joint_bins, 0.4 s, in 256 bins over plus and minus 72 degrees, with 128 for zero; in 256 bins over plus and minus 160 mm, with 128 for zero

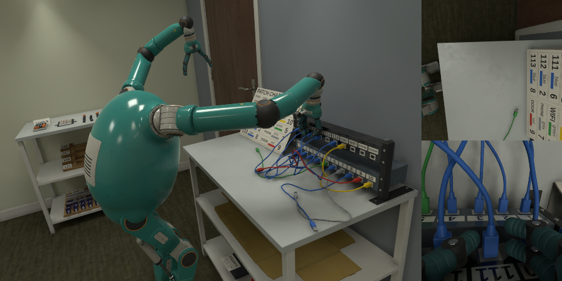R joints 88 76 -51 68 97 -91 -72, 599 -407 960, 12 18 -98, 7 98 19, 22, tips 0 -20 145, 12 20 147, -12 20 147. L joints 147 71 -80 92 -64 111 40, 457 207 1234, 17 5 -98, 95 -27 15, 126, tips 0 75 145, 12 -74 147, -12 -74 147. Torso joints 423. Base. Camera -367 -1172 1413, 49 80 -35, 82 -56 -11

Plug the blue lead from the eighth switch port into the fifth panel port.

130 132 130 134 130 123 129 60 128 125 128 128 129 128 128 128 128 128 128 128 128 128 128 128 255 128 128 128 128 128 128 128 128 128 128 128 128 128
